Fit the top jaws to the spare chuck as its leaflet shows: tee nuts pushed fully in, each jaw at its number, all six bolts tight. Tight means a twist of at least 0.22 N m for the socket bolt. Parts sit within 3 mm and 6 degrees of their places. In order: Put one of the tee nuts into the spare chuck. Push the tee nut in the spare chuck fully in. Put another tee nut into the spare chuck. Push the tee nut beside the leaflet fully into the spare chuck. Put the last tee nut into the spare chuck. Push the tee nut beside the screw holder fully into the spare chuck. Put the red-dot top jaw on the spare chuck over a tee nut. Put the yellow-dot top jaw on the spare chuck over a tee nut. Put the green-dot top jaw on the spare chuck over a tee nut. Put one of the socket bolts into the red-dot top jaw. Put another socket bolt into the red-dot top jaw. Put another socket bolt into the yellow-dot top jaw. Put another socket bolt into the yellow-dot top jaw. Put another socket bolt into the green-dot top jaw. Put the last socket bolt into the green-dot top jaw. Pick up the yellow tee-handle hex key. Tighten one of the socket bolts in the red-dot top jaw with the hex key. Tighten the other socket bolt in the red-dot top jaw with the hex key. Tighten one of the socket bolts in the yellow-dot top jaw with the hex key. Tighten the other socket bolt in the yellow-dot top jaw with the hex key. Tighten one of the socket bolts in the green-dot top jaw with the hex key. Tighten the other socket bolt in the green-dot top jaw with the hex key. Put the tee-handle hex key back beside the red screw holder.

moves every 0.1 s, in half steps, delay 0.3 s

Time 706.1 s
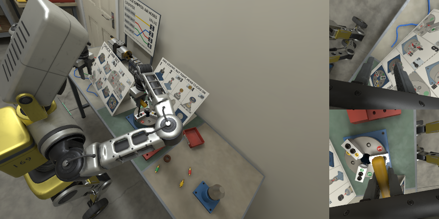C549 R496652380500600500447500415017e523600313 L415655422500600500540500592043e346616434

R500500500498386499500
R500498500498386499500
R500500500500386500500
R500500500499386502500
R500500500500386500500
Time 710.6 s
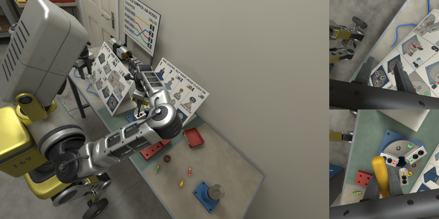C549 R496652380500600500503500600017e517587312 L415655422500600500540500592043e346616434

R500500500500388500500e510520501
R500500500500386500500
R500500500500386500500
R500500500500386500500
R500500500500386500500e508516499
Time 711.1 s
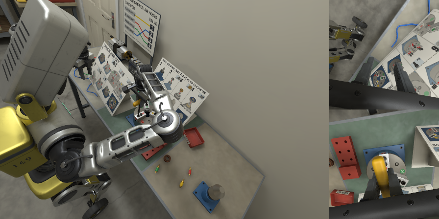C549 R496652380500600500413500549017e521594312 L415655422500600500540500592043e346616434

R500500500500388500500
R500500500500388500500
R500500500500386500500
R500500500500386500500
R500500500500386500500e503512503
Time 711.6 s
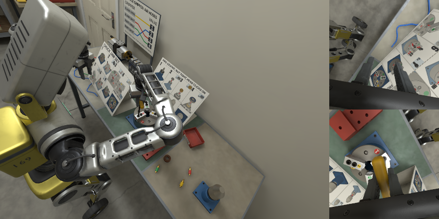C549 R496652380500600500422500437017e523599313 L415655422500600500540500592043e346616434

R500500500500386500500
R500500500500386500500
R500500500500386500500
R500500500500388500500
R500500500498388499500e502510504
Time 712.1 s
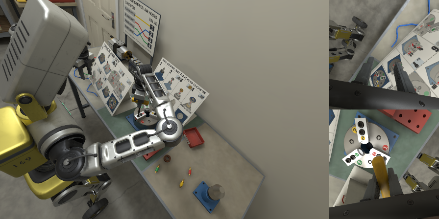C549 R496652380500600500521500402017e524604314 L415655422500600500540500592043e346616434

R500500500498386499500
R500498500500386500500
R500500500500394500500
R500504500500434500500
R497506500
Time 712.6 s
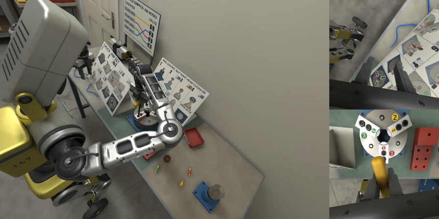C549 R496652380500600500596500472017e525608315 L415655422500600500540500592043e346616434

R500508500
R500508500500508500500
R500506500500548500500e498492499
R500500500500592500500
R500498500500612500500
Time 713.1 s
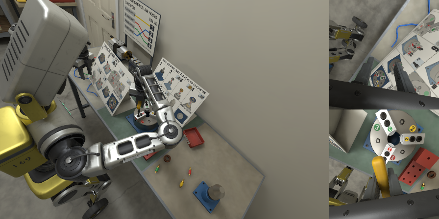C549 R496654380500600500599500488017e526611315 L415655422500600500540500592043e346616434

R500500500500614500500e496482499
R500500500500616500500
R500500500500608500500
R501498498500566500500
hold
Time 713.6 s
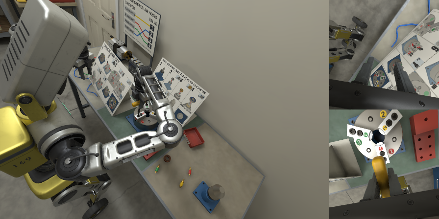C549 R496654380500600500543500410017e525606315 L415655422500600500540500592043e346616434

hold
hold
R500500500498544499500
R500500500498590499500
R500500500500604500500e495480496
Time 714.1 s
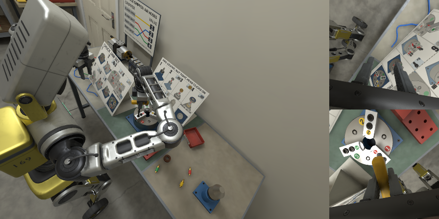C549 R496654380500600500516500401017e525606314 L415655422500600500540500592043e346616434

R500498500500606500500
R500498500500606500500
R500500500501604498500
R500500500501604498500
R500498500500606500500e493478496
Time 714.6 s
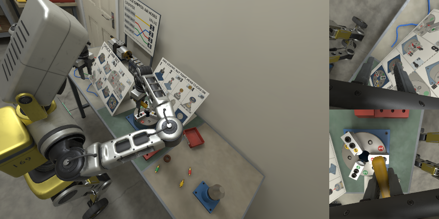C549 R496654380499600500422499437017e524602314 L415655422500600500540500592043e346616434

R500498500500606500500
R500498500500606500500
R500498500500604500500
R500498500500604500500
R500498500500606500500e488476498
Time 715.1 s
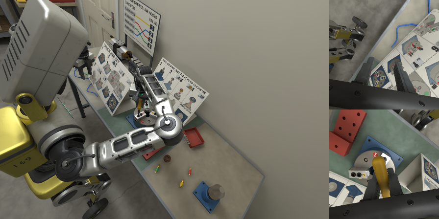C549 R496654380500600500403500523017e522597313 L415655422500600500540500592043e346616434

R500498500500606500500
R500498500500606500500
R500498500500602500500
R500498500500586500500
R500498500500570500500e487478500
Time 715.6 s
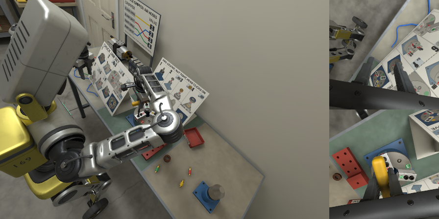C549 R496654380500600500477500597017e520592312 L415655422500600500540500592043e346616434

R500498500500562500500
R499498502501560498500
R500498500501562498500
R502498501500562500500
R502498501500562500500
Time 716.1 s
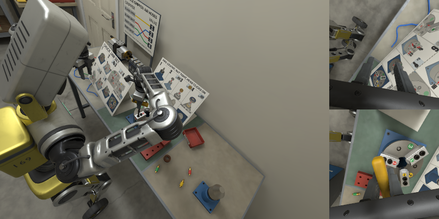C549 R496655380500600500536500593017e517587312 L415655422500600500540500592043e346616434

R500498500501558498500
R500498500501536498500
hold
hold
R502498501500492500500
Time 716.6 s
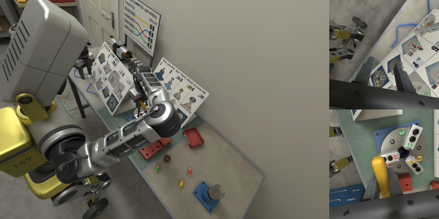C549 R496655380500600500576500565017e515584312 L415655422500600500540500592043e346616434

R502496501500484500500
R500490500501486498500
R500486500501484498500
R500490500501448498500
R500498500500410500500
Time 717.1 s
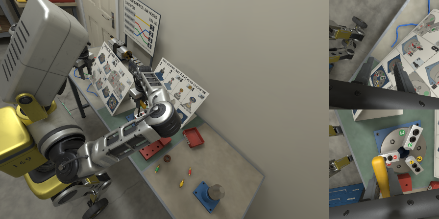C549 R496654380500600500571500570017e515584312 L415655422500600500540500592043e346616434

R500500500499396502500
R500500500500392500500
R498500499500392500500e512518502
R498500499500392500500
R500500500500392500500
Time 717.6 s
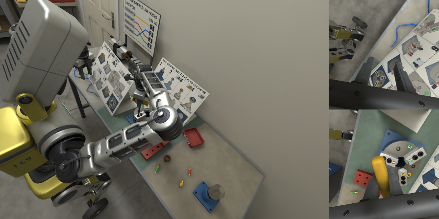C549 R496652380500600501490499599017e519589312 L415655422500600500540500592043e346616434

R500502500500392500500
R500500500500390500500
R500500500500398500500e506516502
R500504500500438500500
R500506500
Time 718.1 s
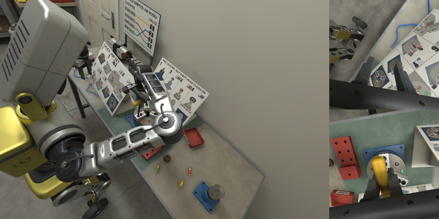C549 R496653380500600500409500542017e522595313 L415655422500600500540500592043e346616434

R500508500500496500500
R500508500500500500500
R500506500500506500500
R500502500500510500500
R500498500500508500500
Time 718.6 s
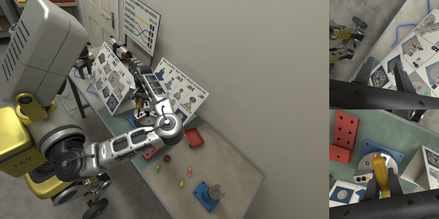C549 R496654380499600500403499525017e522597313 L415655422500600500540500592043e346616434

hold
hold
hold
R500500500500526500500
R500500500500552500500
R500500500500564500500
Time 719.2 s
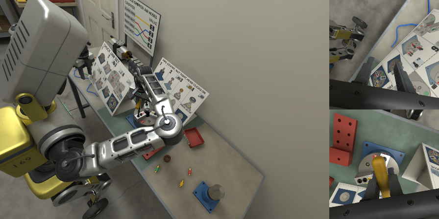C549 R496654380499600500404499530017e522597313 L415655422500600500540500592043e346616434

R500500500500564500500
R500500500500548500500
R500500500500532500500
R500500500500524500500
R500500500500524500500
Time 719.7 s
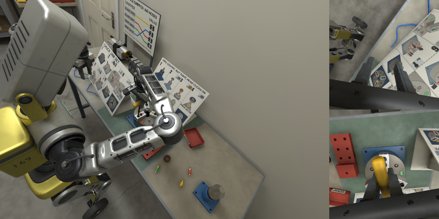C549 R496654380500600500430500571017e521595313 L415655422500600500540500592043e346616434

R500500500500524500500e496490499
R500500500500524500500
R500500500500524500500
R500500500500526500500
R500500500500526500500
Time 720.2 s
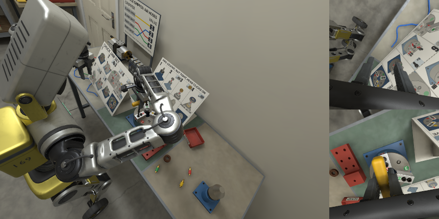C549 R496654380500600500446500584017e521593312 L415655422500600500540500592043e346616434

R500500500500524500500
R500500500500502500500
hold
hold
hold
